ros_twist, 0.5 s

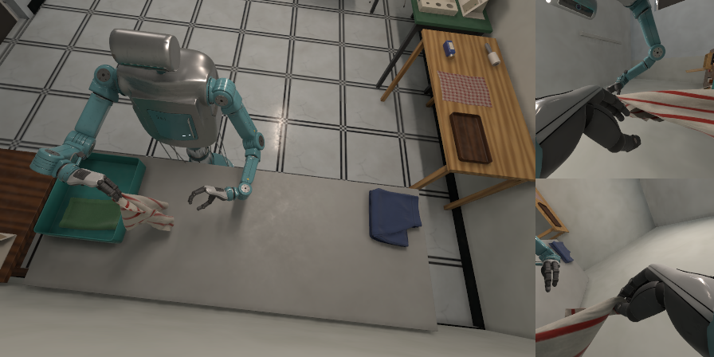R 545 -44 1344, 35 52 -77, 6 81 58, 0, tips 16 40 123, 21 55 125, 4 56 124. L 482 169 1122, 69 -69 -22, 29 54 -79, 41, tips 15 -19 125, 21 -75 126, 4 -75 125. Base. Camera 774 450 2195, -39 2 -92, -10 99 6

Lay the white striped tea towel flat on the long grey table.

right_twist: {linear: {x: -0.010, y: 0.002, z: 0.006}, angular: {x: -0.07, y: -0.19, z: 0.41}}
right_gripper: {position: 0.000}
right_thumb: {thumb_x: 0.000, thumb_y: 0.000, thumb_z: 0.000}
right_index: {index_x: 0.000, index_y: 0.000, index_z: 0.000}
right_middle: {middle_x: 0.000, middle_y: 0.000, middle_z: 0.000}
left_twist: {linear: {x: -0.013, y: -0.010, z: 0.013}, angular: {x: 0.41, y: -0.51, z: -0.23}}
left_gripper: {position: 0.040}
left_thumb: {thumb_x: 0.000, thumb_y: 0.000, thumb_z: 0.000}
left_index: {index_x: 0.000, index_y: 0.000, index_z: 0.000}
left_middle: {middle_x: 0.000, middle_y: 0.000, middle_z: 0.000}
cmd_vel: {linear: {x: 0.000, y: 0.000}, angular: {z: 0.000}}
